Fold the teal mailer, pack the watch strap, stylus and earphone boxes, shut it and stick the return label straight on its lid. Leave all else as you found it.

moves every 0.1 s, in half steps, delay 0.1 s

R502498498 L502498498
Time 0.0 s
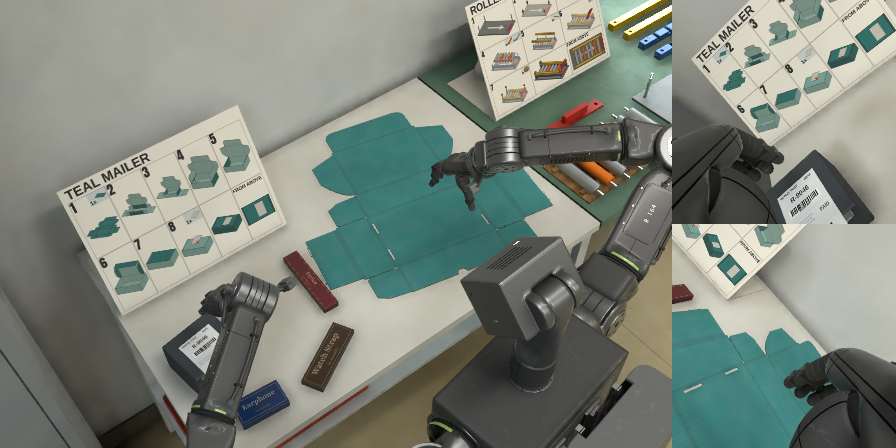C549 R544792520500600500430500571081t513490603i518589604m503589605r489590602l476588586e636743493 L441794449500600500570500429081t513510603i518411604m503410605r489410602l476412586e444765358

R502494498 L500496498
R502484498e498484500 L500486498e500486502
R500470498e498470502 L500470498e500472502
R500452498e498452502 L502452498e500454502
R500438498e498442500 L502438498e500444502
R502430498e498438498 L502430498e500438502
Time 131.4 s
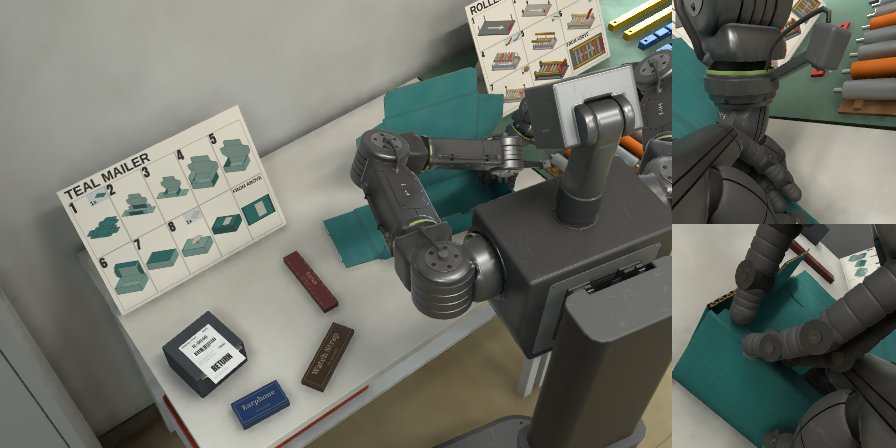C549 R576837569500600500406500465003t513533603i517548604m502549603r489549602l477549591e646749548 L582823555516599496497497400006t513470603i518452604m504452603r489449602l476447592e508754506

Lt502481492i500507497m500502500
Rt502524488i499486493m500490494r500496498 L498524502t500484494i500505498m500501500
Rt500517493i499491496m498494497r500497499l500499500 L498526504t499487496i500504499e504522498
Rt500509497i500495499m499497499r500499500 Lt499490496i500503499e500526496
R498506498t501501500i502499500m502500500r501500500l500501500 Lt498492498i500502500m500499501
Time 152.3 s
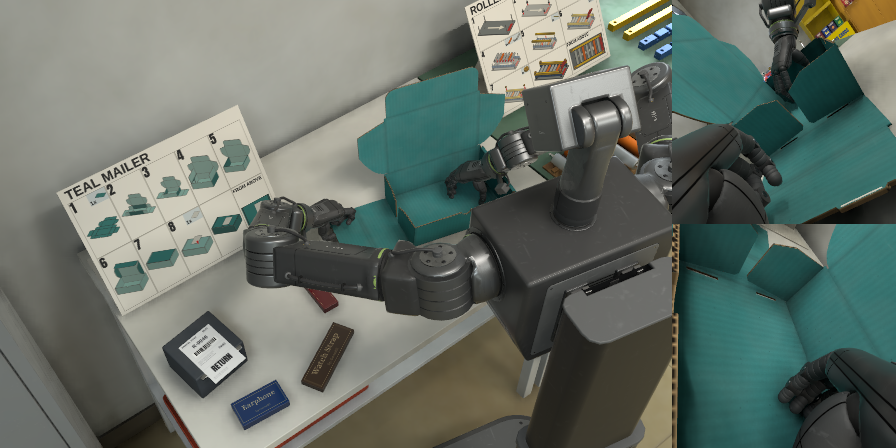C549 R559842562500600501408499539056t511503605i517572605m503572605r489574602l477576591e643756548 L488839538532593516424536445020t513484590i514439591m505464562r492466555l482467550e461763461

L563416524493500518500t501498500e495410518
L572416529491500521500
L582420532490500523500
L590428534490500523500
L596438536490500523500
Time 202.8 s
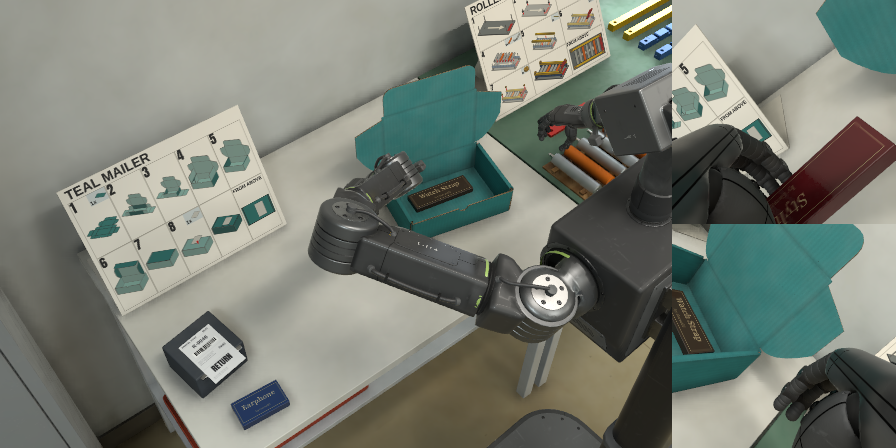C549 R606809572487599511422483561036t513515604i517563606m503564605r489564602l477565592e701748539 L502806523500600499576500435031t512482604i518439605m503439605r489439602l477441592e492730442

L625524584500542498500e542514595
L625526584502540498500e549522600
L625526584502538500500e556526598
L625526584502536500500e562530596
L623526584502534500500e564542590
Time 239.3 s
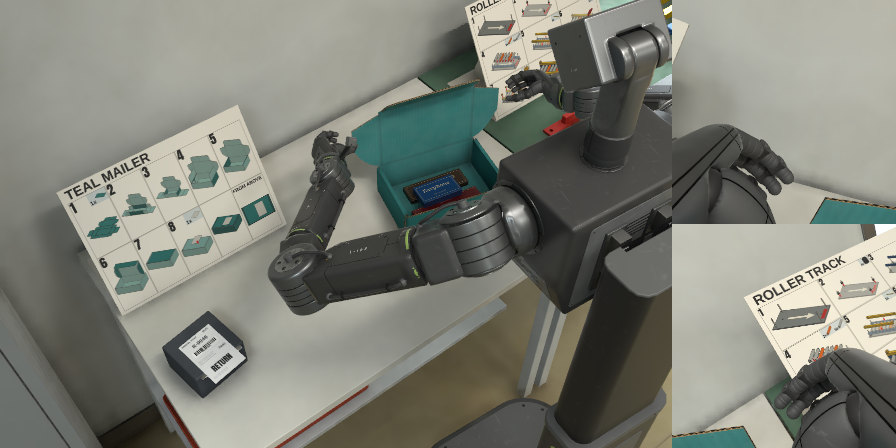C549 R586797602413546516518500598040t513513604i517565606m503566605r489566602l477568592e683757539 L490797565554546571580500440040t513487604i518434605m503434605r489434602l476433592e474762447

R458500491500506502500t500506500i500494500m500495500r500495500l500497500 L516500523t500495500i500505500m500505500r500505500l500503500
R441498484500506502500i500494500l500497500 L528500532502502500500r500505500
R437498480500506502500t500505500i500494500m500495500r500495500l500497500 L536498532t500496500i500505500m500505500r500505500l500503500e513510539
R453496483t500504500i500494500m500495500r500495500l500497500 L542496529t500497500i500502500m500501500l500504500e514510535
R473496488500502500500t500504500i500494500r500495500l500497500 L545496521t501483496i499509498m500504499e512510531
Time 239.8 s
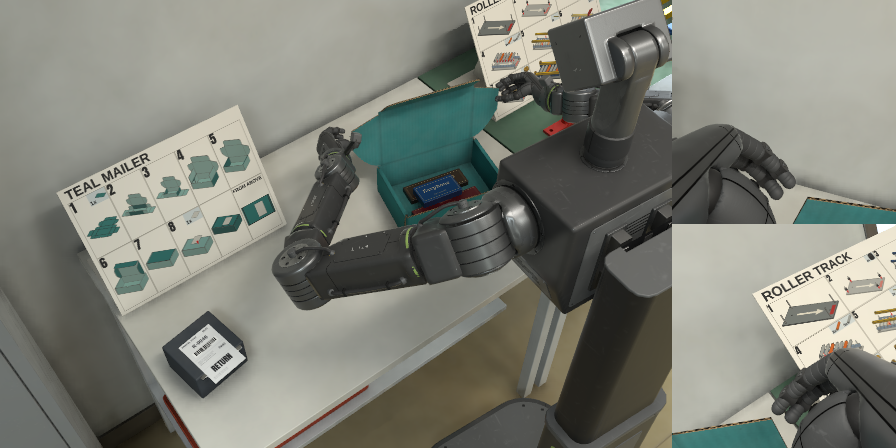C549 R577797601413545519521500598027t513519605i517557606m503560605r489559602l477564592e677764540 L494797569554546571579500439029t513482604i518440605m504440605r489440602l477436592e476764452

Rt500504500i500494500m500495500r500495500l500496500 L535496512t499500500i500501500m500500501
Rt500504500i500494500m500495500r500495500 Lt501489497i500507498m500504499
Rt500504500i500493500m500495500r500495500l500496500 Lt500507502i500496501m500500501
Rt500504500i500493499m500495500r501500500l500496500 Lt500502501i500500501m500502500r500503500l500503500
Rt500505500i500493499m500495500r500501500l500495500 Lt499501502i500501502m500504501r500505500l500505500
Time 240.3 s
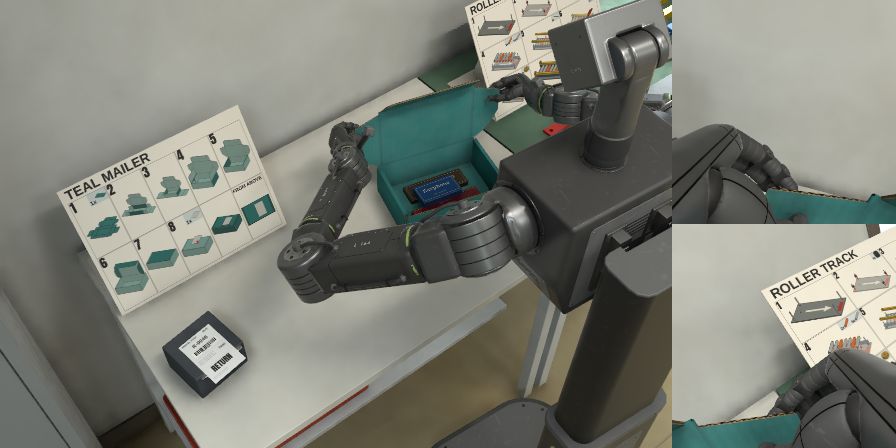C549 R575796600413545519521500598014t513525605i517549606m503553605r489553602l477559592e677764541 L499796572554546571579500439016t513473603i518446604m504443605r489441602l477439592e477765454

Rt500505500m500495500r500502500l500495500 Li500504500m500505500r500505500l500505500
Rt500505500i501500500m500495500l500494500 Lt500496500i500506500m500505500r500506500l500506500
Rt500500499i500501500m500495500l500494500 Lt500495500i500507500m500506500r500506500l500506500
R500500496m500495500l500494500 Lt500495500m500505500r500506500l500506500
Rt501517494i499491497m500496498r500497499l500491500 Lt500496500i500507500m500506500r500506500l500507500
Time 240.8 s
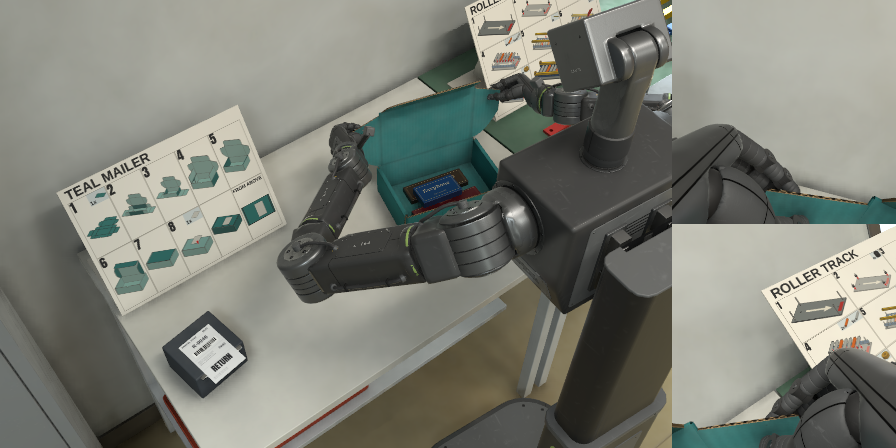C549 R575796600413545519521500598004t513529605i518545606m503546606r489555602l477551592e677764541 L499796572554546571579500439011t513473605i518450606m504449606r489449602l477447592e477765454

Rt504532485i499482492m501493495r501495499 Lt500500499i500507500m500506500r501500499l500507500
Rt506541474i498477487m501489492r501494498l500495499 Lm500506499
Rt506538475i498477486m501488492r500495499 Lt501489496i500506497m500502498r501503499l500506499
Ri499476486r500496499l501497499 Lt503471488i499513494m500504497r500503499l500504500
Lt506458476i498519489m501507495r500504498l501502500
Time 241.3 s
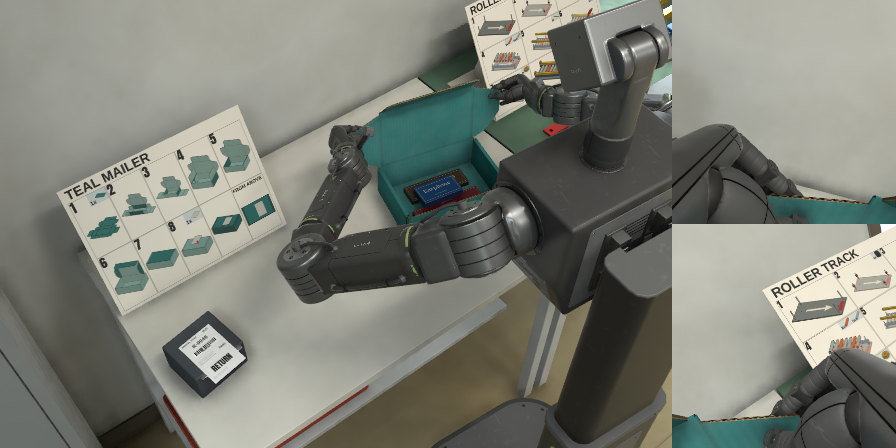C549 R575796599413545519521500598000t512534603i517543605m504545605r490550601l476543592e677764541 L499796572554546571579500439003t512473604i518457606m504457605r490451602l476456592e477765454

Rm503488493 Lt507457472i497520488m501508495r500505498l502502499
Lt507457472i496520488m500510494r500503499l502503499
R500500498500504500500 L500500498t506459473i497522488m499511494l503504498
R503498488500512500500 L505500488500488498500r501504499
R504498476500522502500 L511498479500476498500m498512493
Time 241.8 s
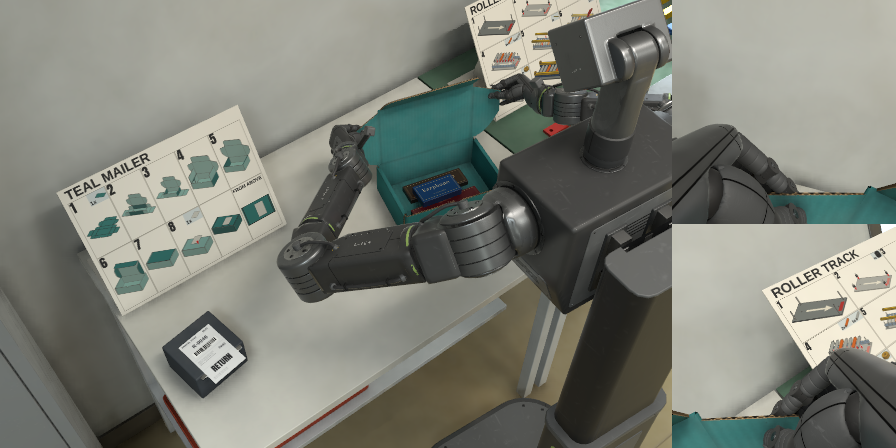C549 R575796600413545519521500598000t513534603i517543605m505545605r490549601l476542592e676764541 L499796572554546570579501439000t513468604i518458605m506457604r489454601l476457592e477765455

R504496466500532502500 L518498471500466498500
R501496460500538502500 L522498469502460498500
R497496458500540502500 L526498472502460498500
R491496457500540502500 L530498474502460498500r500504498l504502499
R487496459500536502500e448570468 L533496480502464498500
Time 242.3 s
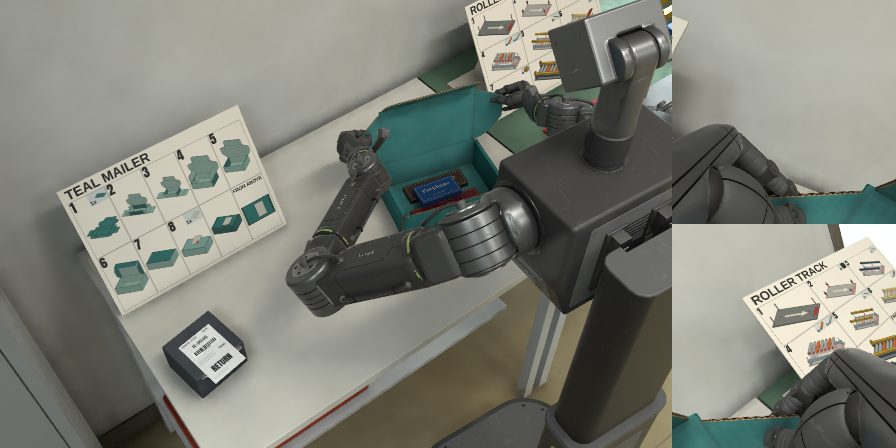C549 R576796595418546535539500592000t512534603i517543605m505545605r490550601l477541592e674770538 L502796568540546579589500454000t513468604i518459605m505457604r490455601l475458592e481773451

R483496461500532502500e442574462 L537496482502470498500
R478496464500522502500e447566460 L539496489502480498500
R474498466t507534477i498474485r500496499e454554467 L541496491t506461474i497524486l504500500
R472498470e460544471 L540496497
R468496474i498473484l500502501e462538475 L542498499t505462474r500501500l499499500
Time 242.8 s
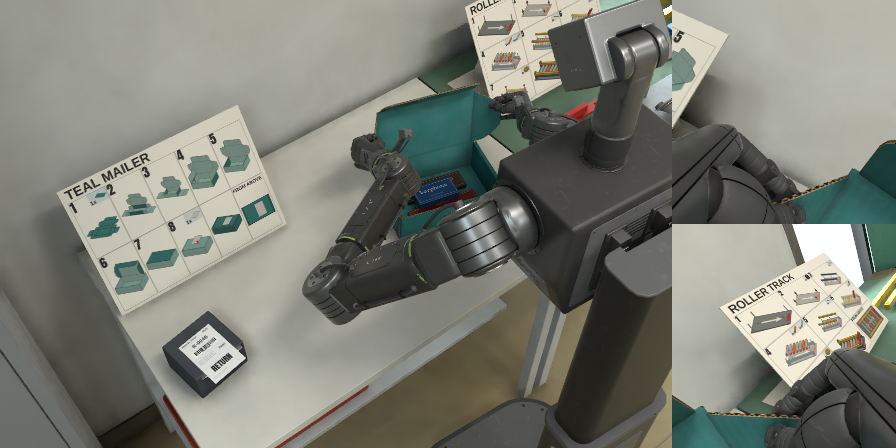C549 R574796589426546550556500583000t513536603i517544606m505546605r490549601l477539591e666782532 L507796565525546585596500472000t514467604i518457606m504458604r490458600l479460591e488779452

R465496478t505533477i497471482m499486492l499504502e459536477 L544498505
R461496479e457532479 L545500509
R459498483t503534477i498473484m499489494r500498500l500501500e457530481 L543498513
R457498483t503536474i498473485e457530479 L545500513t505462473m500511495r500501500
R468508468e470532464 L546508497
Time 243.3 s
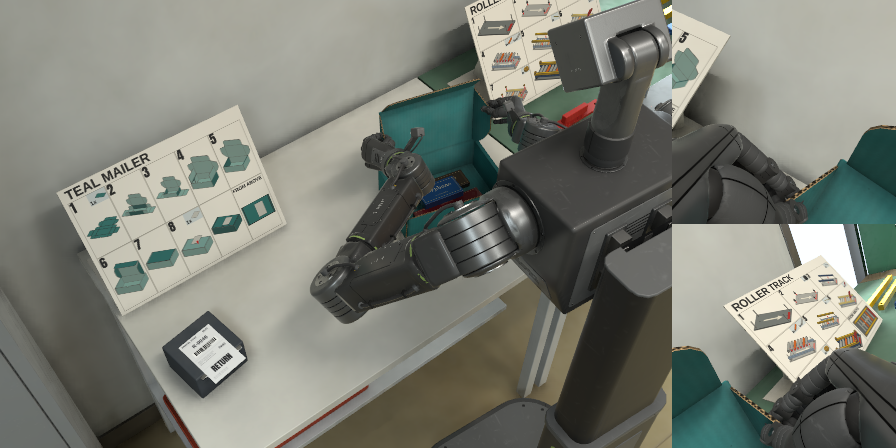C549 R569795586428546552559499581000t517536603i517549607m502547605r490545600l477541592e658790526 L512796565522546586597501475000t516465603i518453607m504454604r490459600l478459591e491782455

R483518451t503534476r500498500e488534443 L550518475
R496532438e503534426 L549530455
R502540436e509530420 L547538449
R499534450r501498499e510520439 L541532463
R494526470 Lt503466476i496535483m503517491r501503499
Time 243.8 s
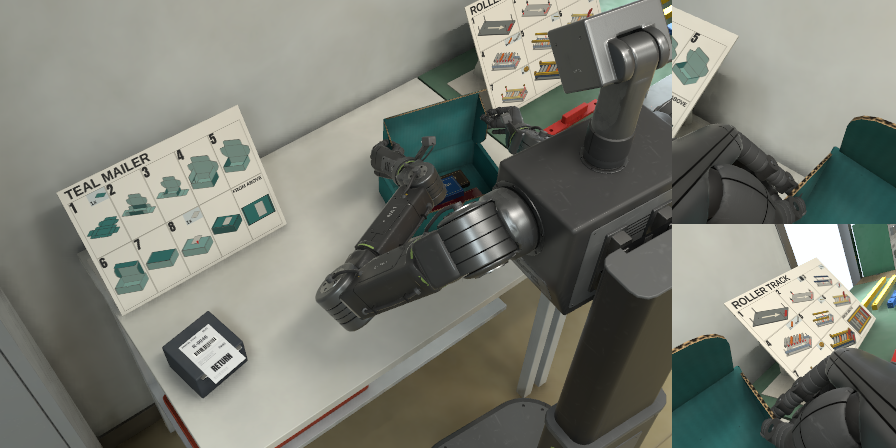C549 R569798578429545554560498580001t518538602i517554608m500550606r490542600l477541591e657795516 L516798559520545587597502476000t517462602i518448608m501451607r490457601l478459591e493785452

L522516497
hold
hold
hold
R489520483t501530479i498466484m504486493e503504480 L528516498500508496500t499468478i495533484m497519491
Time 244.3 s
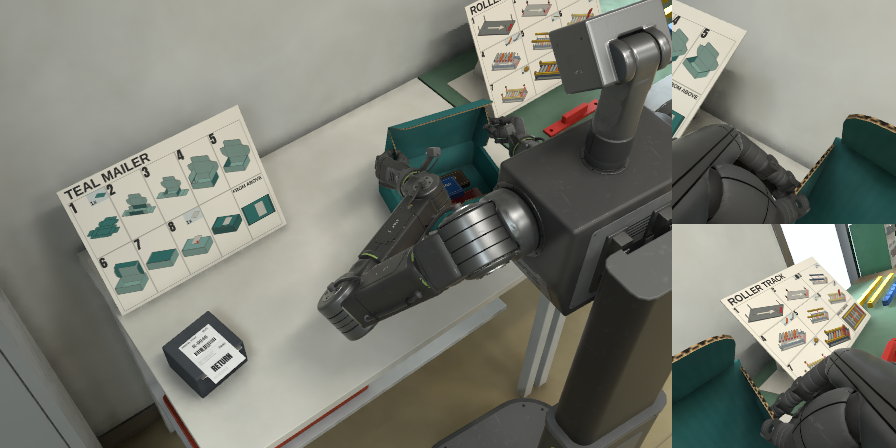C549 R570800575429544554560498580001t518538602i518555608m500549606r490542600l477541591e657796511 L518801556520546587597502476002t520462602i520448608m507449607r490458601l478459591e493786449

R492530469496488502500t499524486i498470488m504488495r500501501e507510458 L539528487t498474485i496529488m497516493r500501500
R497544460t498517491i499474491m504490496 L542542475t497481491i496525491m497514494r499500500
R499552458t497514494i498476492m504491496r499502501 L540554471t498485493i497524492m498513495l500499500e512514475
R501556462t497512495i500478493m502491496 L534558472t498486494i497523493m500512495e510510475
R504558464t496512495i504480494m501492496 L528556474t498487495i494521494m501507497e508508474
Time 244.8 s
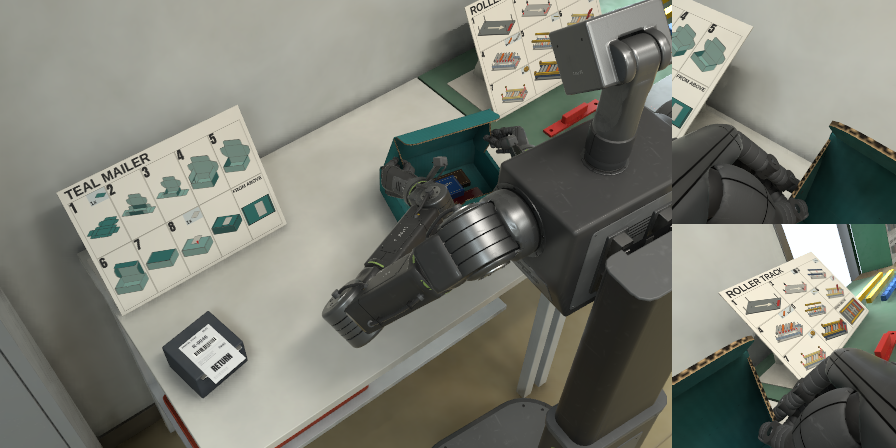C549 R570805570428545553558498581005t518535603i513555608m502551607r490543601l477541591e658798504 L521805552520545587597502477003t517465604i522447608m503451607r490459601l478459591e496788446

R504560466t494511495i504480494m500495498 L526558474t499488495i494518494m501504498r500499501l500499501e510508477
R506556470t492509496i501479494m500502501r500501501 L518558473t499487495i499515495
R515544481i499480494m501499500 L502548474t500487496
R525530492t494509497i499481495 L485532477t500490496i500511497m500502499
R524516498i499482495m500498499 L483518481t501496499i500503499m500500501e494498474
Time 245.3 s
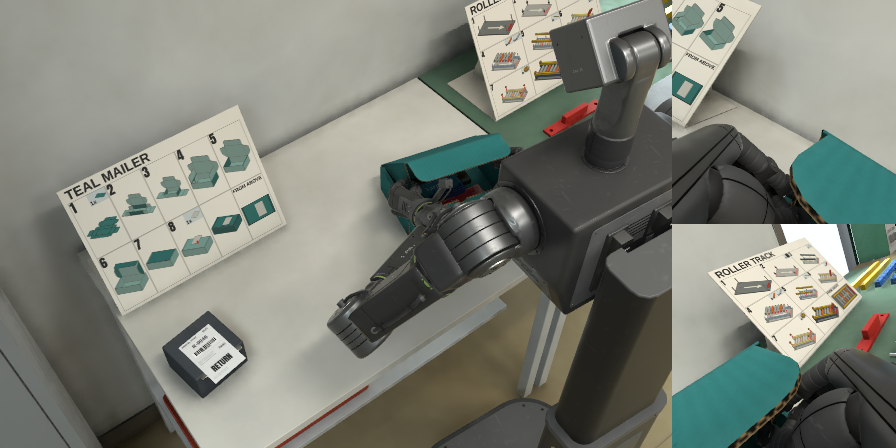C549 R573815565427545551557500582005t517533604i519557608m503545605r490544602l477541591e662797498 L524815548522545587597501475005t514469605i518450607m504454606r489457602l477457592e497790441

Rt498509497i499485496m500499500r500499500 L489508487t501500500i499498501m500498501
Lt501501500i499496501m500498500r500499500l500498500
Ri499489497 Lt500501500i499495501m500497500r500498500l500497500
Lt500502500m500497500r500497500l500497500
Rr500499500 Lt500505500i499494499m500494500r500492500l500495500
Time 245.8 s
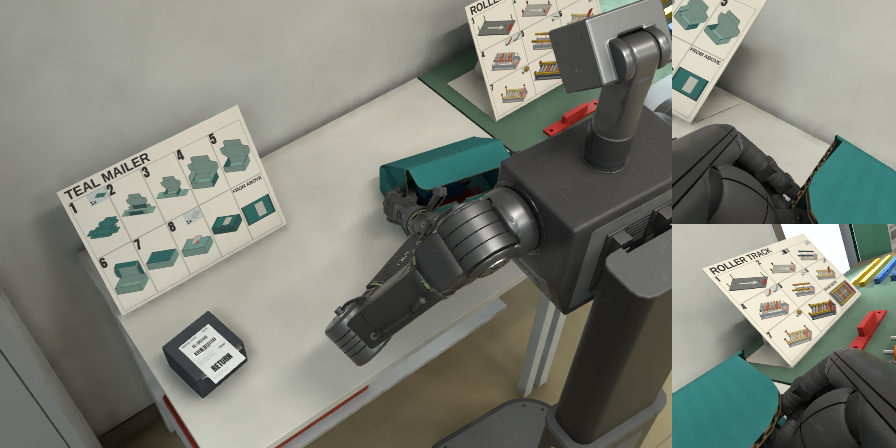C549 R576817565426545550556500583003t515532604i519551607m504545604r490544602l477541591e665796498 L522818545524545586596500473009t515471605i517447608m504452606r489456602l477455592e497789438

Rt500510496 Lt499507500i500489498m500492500r500492500l500489500
Lt498504499i500489497m500494499r500491500
Li501498497m500497499l500492500
Rt501509497i499492498m500497499r500499500 Li500505499r500496500
Li500507500
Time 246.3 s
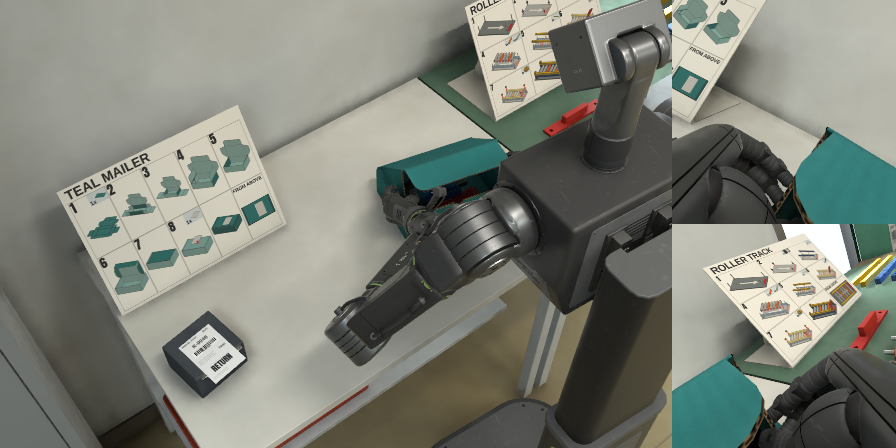C549 R576817565426545550556500583003t515533604i519550607m504546605r490543602l477541591e665796498 L522818545524545586596500473023t513477604i517437605m504444605r489446602l477444592e496789438

hold
hold
Li500503500
Li500504500
L502498494
L508492466i501504499
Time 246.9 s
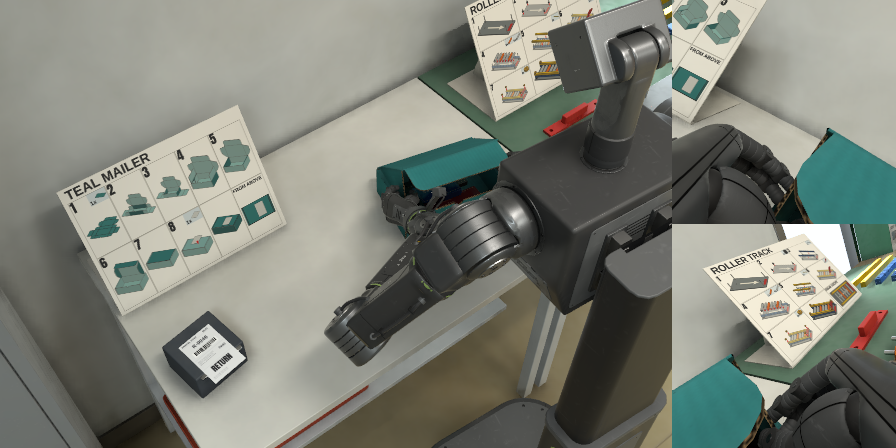C549 R575817565426545550556500583003t516532604i519550607m503546605r490542602l477541591e665796498 L522818545524545586596500473021t513477604i517443606m504444605r489444602l477442592e496789438

L512484437500502502500t500504500i501501499m500497500r500497500l500497500
L497472428495510510500t500509500i501494499m500491500r500491500l500491500
Rt501510497r500499500 L476460434491522519500t500514500i500485499m500487500r500488501l500486500e439442448
L461450451486530527500t500513500i499485500m500488500r500487500e422422461
L456444465484534531500m500492500
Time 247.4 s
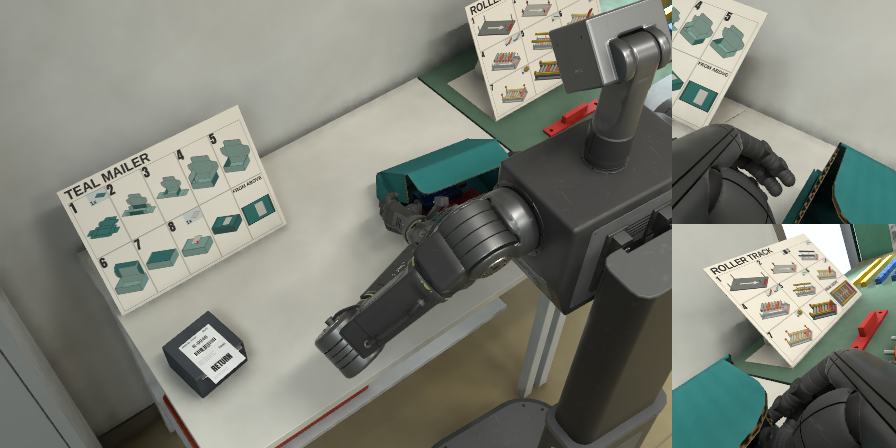C549 R576817564426545550556500583002t516533604i519550607m503546605r490541602l477541591e665796498 L521814535527549583594504467041t513487604i518434605m504433605r489434602l477431592e493786430

L464438476482536531500l500497500
L473432484482538533500
L484430493484538533500
L496430500484538533500
L505432508484538531500l500499499
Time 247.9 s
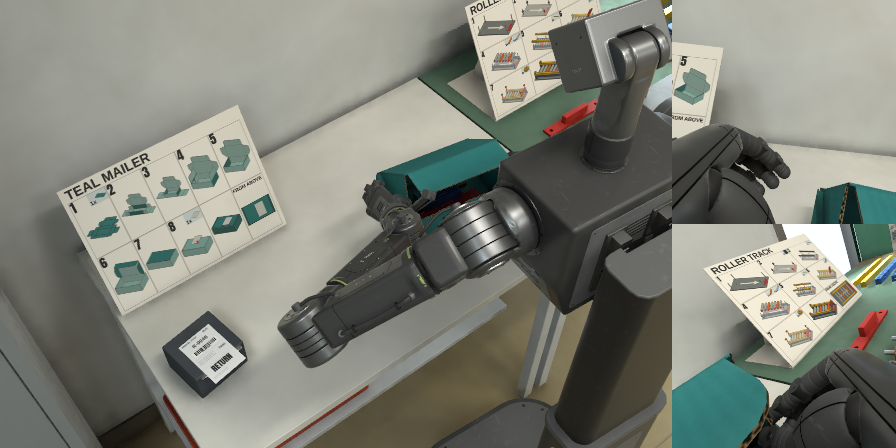C549 R575817564426545550556500583001t516534604i519550607m503546605r490541602l477541591e665796498 L515802531533565569581518444053t513493604i517428605m504428605r489427602l477426592e479770426

L515432513482538531500
L527436520482538531500l499498499
L536440524482538533500l499497499e476458561
L546446531484538533500l499497499e481464575
L554452534484538533500e488470585
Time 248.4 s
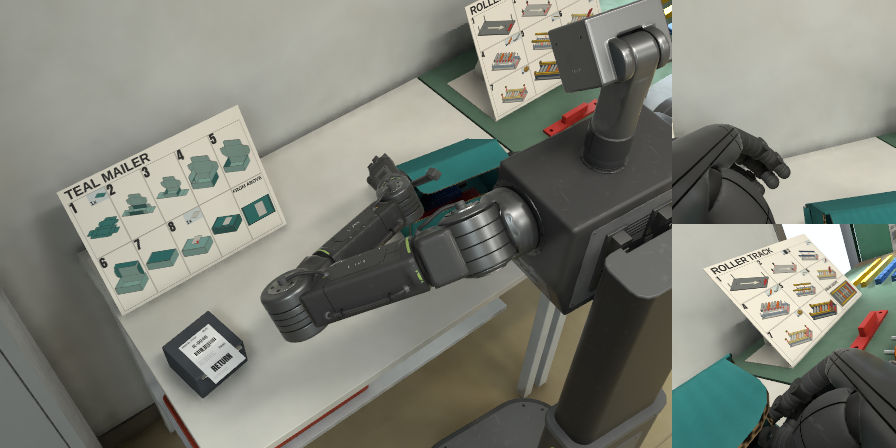C549 R575817564426545550556500583001t516534604i519550607m503546605r490541602l477541591e665796498 L519790534533579552560525424053t513493604i517428605m504428605r489427602l477427592e472760432

L564460538484538533500
L567466541482538533500
L573476543482538533500
L575484543482538533500
L577494545484538533500
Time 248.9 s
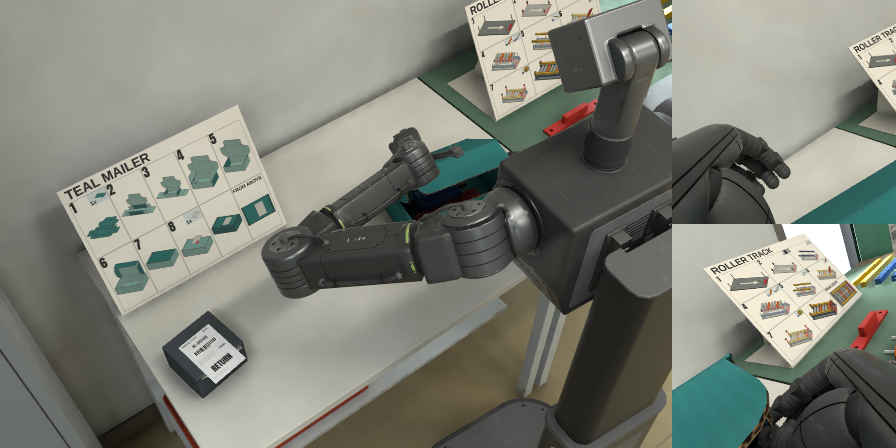C549 R575817564426545550556500583001t516534604i519550607m503546605r490541602l477541591e665796498 L531784541525590535533526409053t513493604i517428605m504428605r489427602l477427592e472756451

L577502545484538533500e535478613
L575512545484538531500e539476607
L569522543482536533500
L561532540482536531500
L552538536484536531500
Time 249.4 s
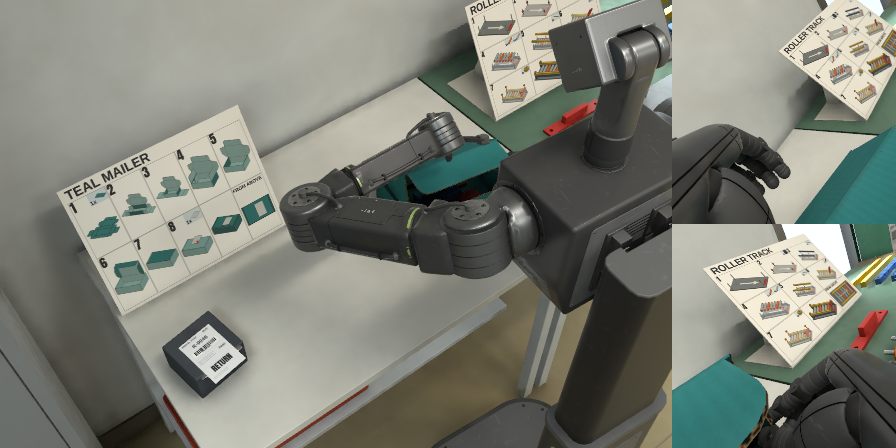C549 R576817564426545550556500583001t516534604i519550607m503546605r490541602l477541591e665796498 L545786550511597519504519402053t513493604i517428605m504428605r489427602l477427592e478752472

L536530524488526523500
hold
Rt501508497m500496498r500499500
hold
hold
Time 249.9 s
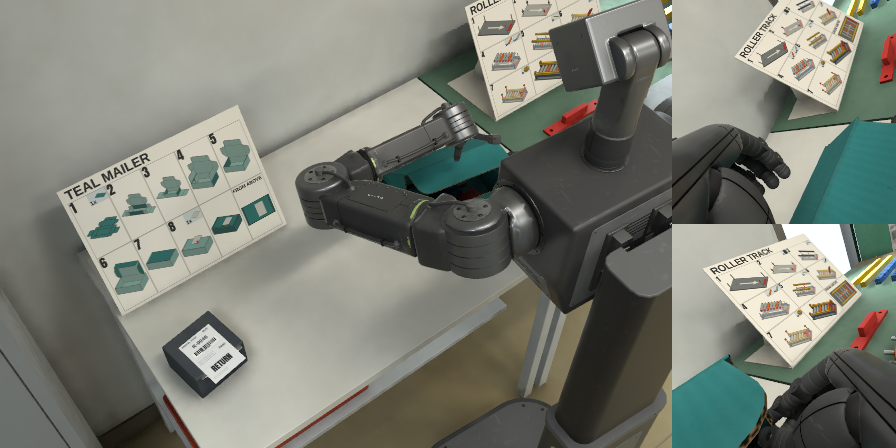C549 R576817565426545550556500583001t516533604i519550607m503546605r490541602l477541591e665796498 L550791554501599512489512401053t513493604i517428605m504428605r489427602l477427592e484750482

hold
L500512496500498500500
L500524494498494500500
L501534492496492500500
Rt500507497i499494498m500497498 L501538492496490500500
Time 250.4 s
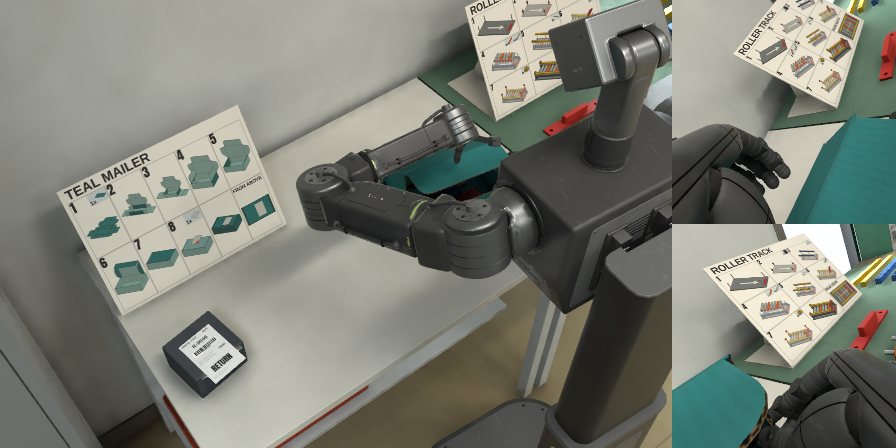C549 R576817565426545550556500583001t516533604i519550607m503545605r490540602l477541591e665796498 L550793553501599511490511401053t513493604i517428605m504428605r489427602l477427592e484751482

Rt500502499i500498499m500499499 L501538492496490500500
Rt500499500i500501500m500501500r500501500 L501538492498490500500
Rt500499500i500501500m500502500r500502500l500502500 L500526494498492500500
Rt500498500i500502500m500502500r500503500l500503500 L500516494
Rt500498500i500502500m500503500r500503500l500503500 L500508496
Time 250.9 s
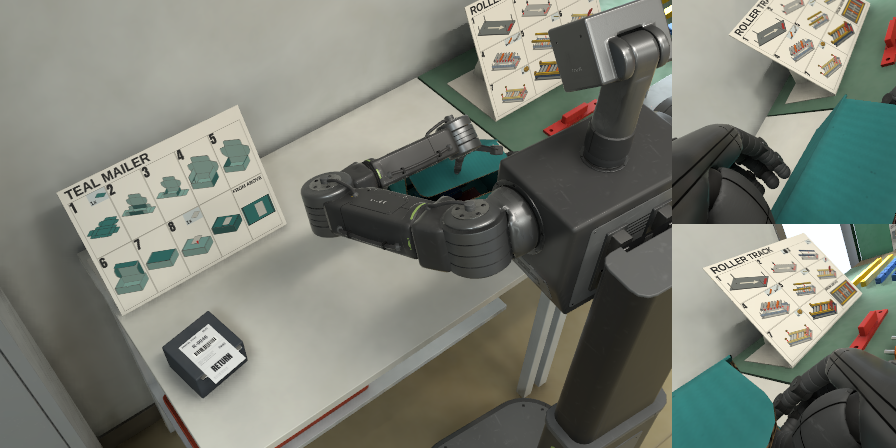C549 R576818565426545550555500583005t516532604i519552607m503547605r490542602l477542591e665796498 L550800552501600509497509400052t512493604i517428605m504428605r489427602l477427592e486756482

R502498494t500494500i500506499m500506500r500507500l500507500
R518492471500490500500t498492500i499508498m500508500r500512500l500512500 Lt500501501
R535486450500480500500t498498500i499502498m500502500r500507500l500506500e568462499
R545482459506470494500t498495500i499502499m500505500r500509500l500508500
R541482483513462489500t498491501i499506500m500509501r500510500l500510501 Lt500501500
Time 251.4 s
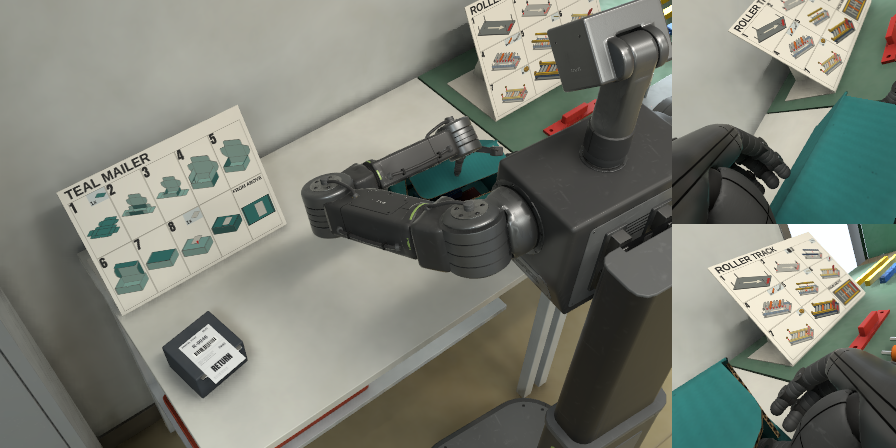C549 R578817560423545545551500586017t515526604i518557605m503553605r490552602l477552591e669794497 L550801552501600509497509400053t513493605i517428605m504428605r489427602l477427592e486756482

R534484508517458483500t498485500i500511500m500515500r500516500l499515501
R526486524519456481500t499482500i500515500m501517500r500513501l499519500
R524486530519456479500t500482500i500516500m501517500r500518500l500518497
R520486533521456479500t500484500i500515500m500515500r500516500l501514496
R518484535521456479500l501508497e539430571 Lt500499500
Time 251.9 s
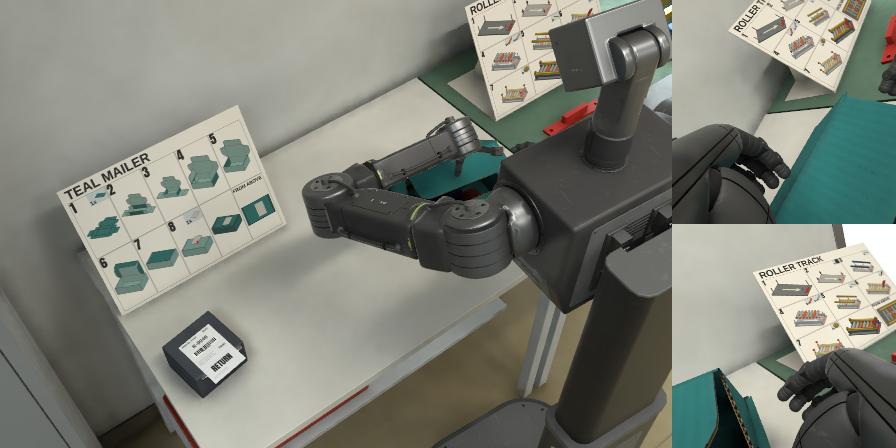C549 R584814562418550528524485596060t513503605i518576606m504576605r489575603l476577591e684782506 L550801552501600509497509400054t513495605i517428605m504428605r489427602l477427592e486756482

R514486537521456479500r500506500e530432568 Le498494502
R509486539521456479500t500498500r500502500 Lt500498499
R505486540519456479500
R503486540519456479500
R501486542519456479500
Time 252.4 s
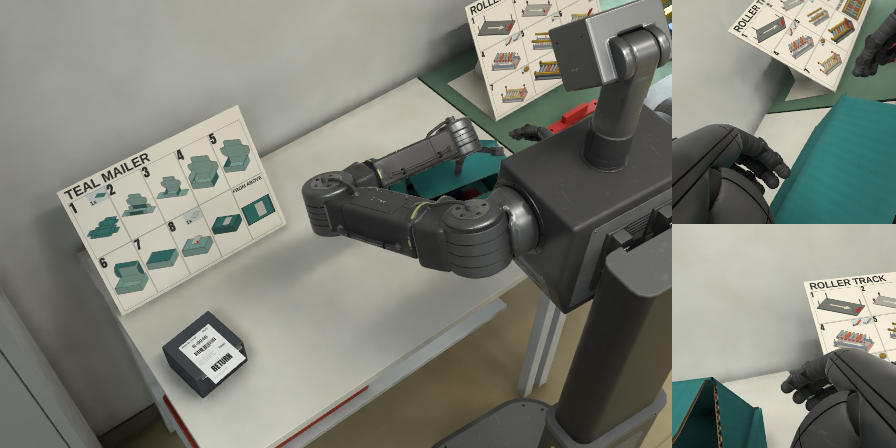C549 R586812569420558512493471595075t513495605i518583605m503583605r489583602l477583588e690769519 L550801552500600509497509400053t513494604i517428605m504428605r489427602l477427592e486755482

R495486542521456479500
R493488544521456479500 Lt500499501
R489488543521456479500
R485490543521456479500
R481490543521456481500
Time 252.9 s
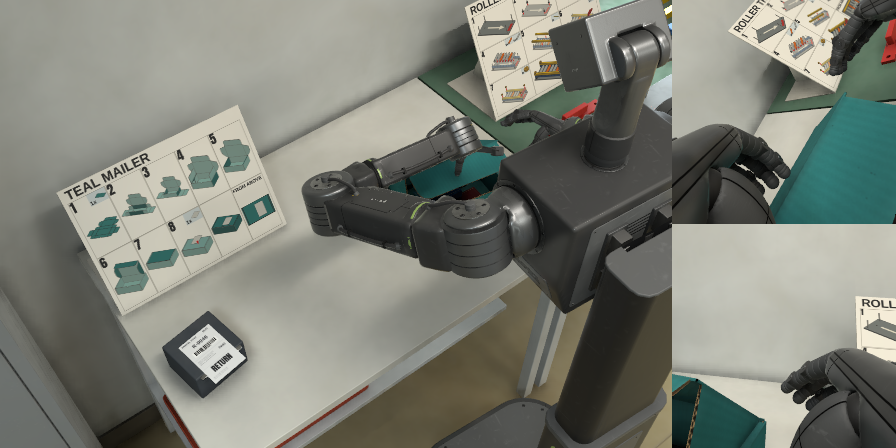C549 R585810578428569496458461582075t513495605i518583605m503583605r489583602l477583588e688762529 L550801552500600509497509400053t512493605i517428605m504428605r489427602l477427592e486755482

R477492541521456481500
R473492538519456479500 Lt501499500
R472494536521456479500e455502549
R468494536521458479500e449508547
R464496534521458479500e443516542
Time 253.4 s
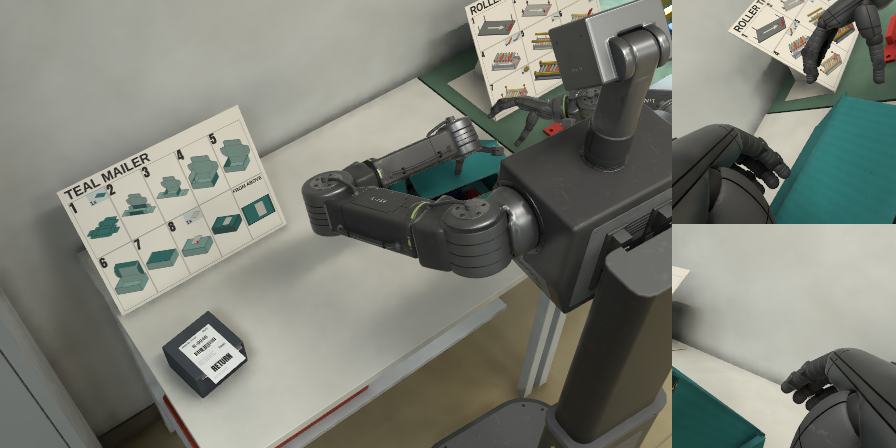C549 R580809586440579487432458560075t513495605i518583605m503583605r489583602l477583588e681762538 L550801552500600509497509400053t513493605i517428605m504428605r489427602l477426592e486755482

R460498531521458479500
R456500529521456479500
R452500525521456479500
R448502523521456479500
R443502520521456479500
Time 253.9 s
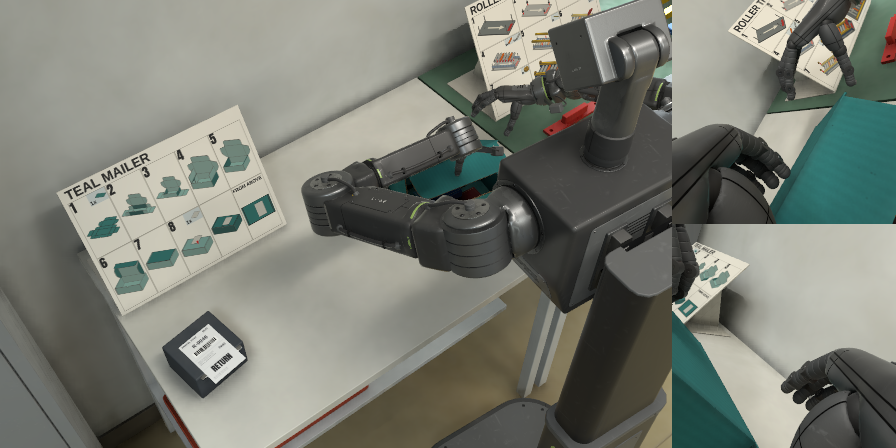C549 R572810592456588483413462531075t513495605i518583605m503583605r489583602l477583588e667765547 L550801552500600509497509400053t513493605i517428605m504428605r489427602l477426592e486755482

R441506516521456479500
R437506512521456479500 Lt500499500
R433508506521458479500
R430512501521458479500
R430512497521460479500
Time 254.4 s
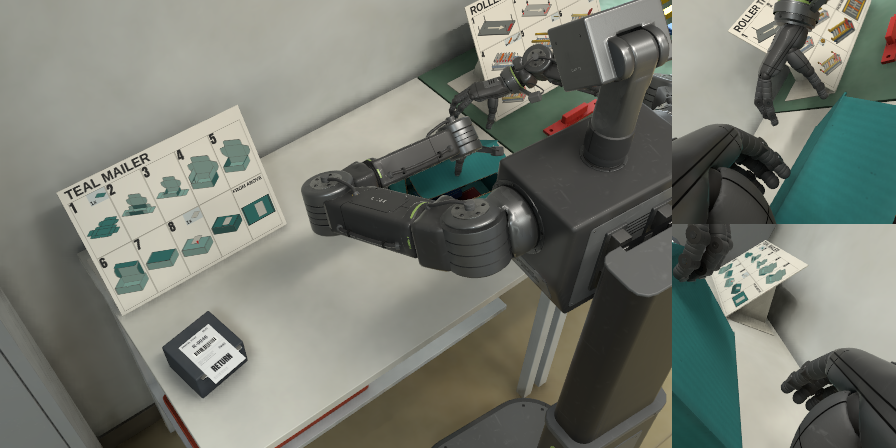C549 R562812594471594485404471502075t513495605i518583605m503583605r489583602l477583588e653765553 L550801552500600509497509400053t513493605i517428605m504428605r489427602l477426592e486755482

R446508496517470485500
R468504496511482491500 Ll500498499
hold
hold
hold
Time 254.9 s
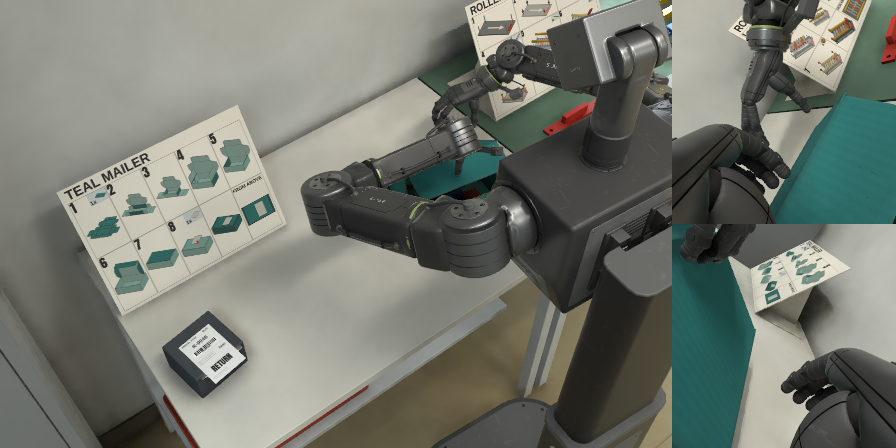C549 R555814594481598489403479485075t513495605i518583605m503583605r489583602l477583588e640764557 L550801552500600509497509400053t513493605i517428605m504428605r489427602l477427592e486755482

hold
R474504492506486494500
R449512487513474487500
R425518481517462483500 Lt500500499
R419526477519460481500
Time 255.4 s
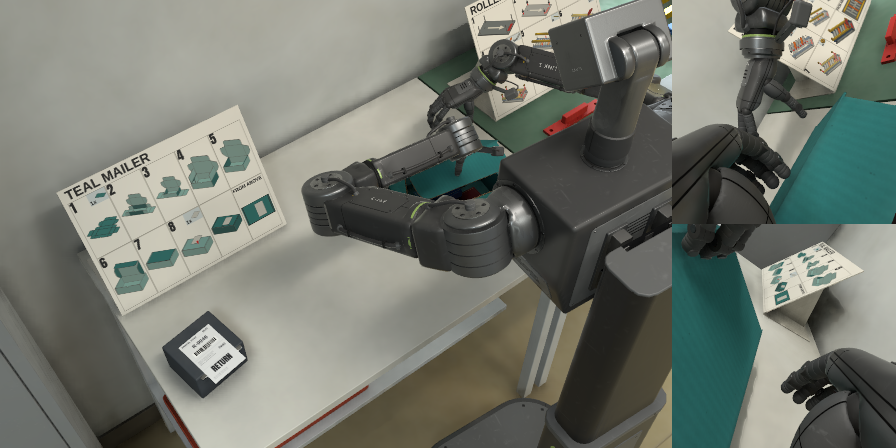C549 R551815594485598491404483477075t513495605i518583605m503583605r489583602l477583588e636763558 L550801552500600509497509400053t512493605i517428605m504428605r489427602l477427592e486755482

R442550474515470485500
R470574474 L500500498502500500500
R496578474 L500504496508500499500
R508562476 L502508496518500499500t499499501
R507538482 L500514496524500500500
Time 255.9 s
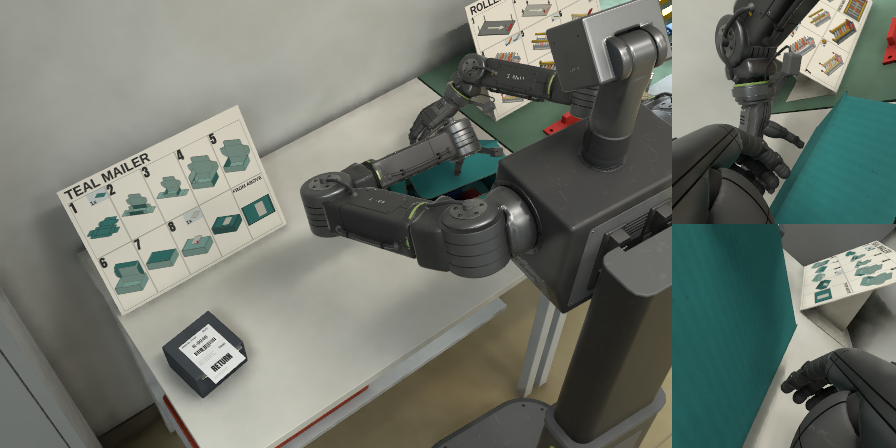C549 R542826590494600496408493461075t513495605i518583605m503583605r489583602l477583588e619764556 L550801552501599511497511401053t513493604i517428605m504428605r489427602l477427592e486756482

L498516498528500500500t500499501
L496520500534500498500
L494522502538500499500
L492524505532502500500t500497500l499497499
L491524511
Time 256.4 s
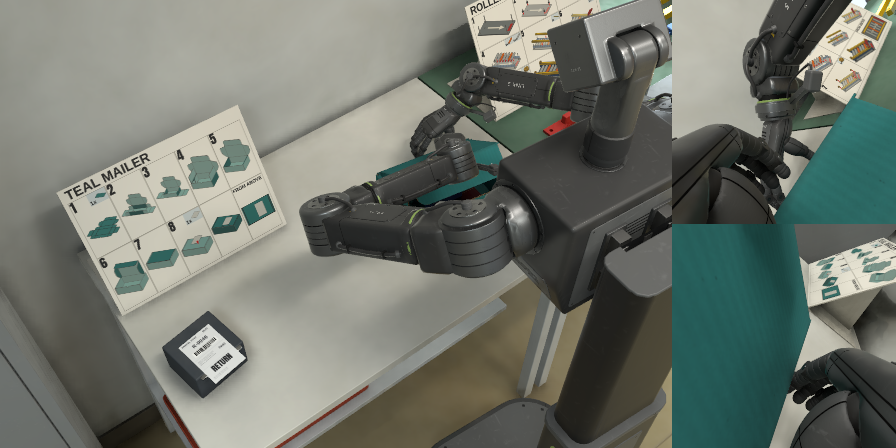C549 R543830588494600497408493461075t513495605i517583605m503583605r489583602l477583588e619766555 L549804553501595532498532405055t513496605i517428605m504428605r489427602l477427592e485764474

L491526519508502501500t499495500
L490526523498500500500
L493526518t498494500
L495524510t498493500e504500506
L500522502t498492500
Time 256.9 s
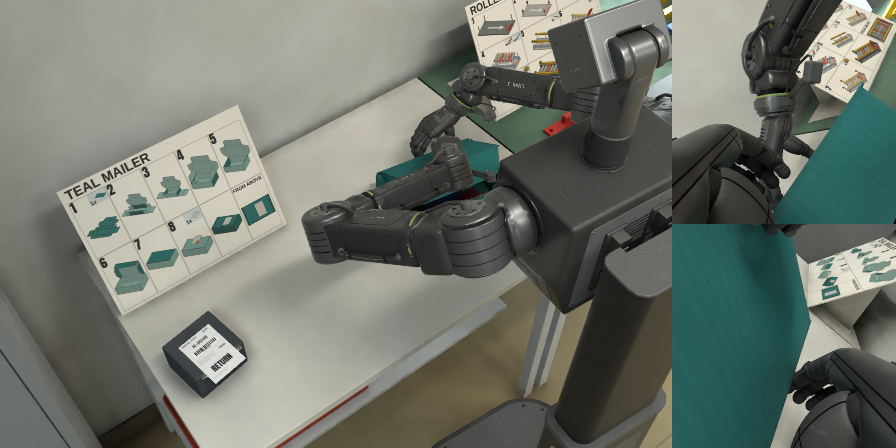C549 R543830588494600497408493461075t512495605i517583605m503583605r489583602l477583588e619766555 L548808556501594533497533406056t514497604i517428605m504428605r489427602l477426592e486765474

L500520496502500500500t498492500
L505522492t498492500
L505528488500500500500t498492500
L507530486496500500500t498492500
Ri502500499 L507530486492500501500t498495500i500497500m500497500r500497500
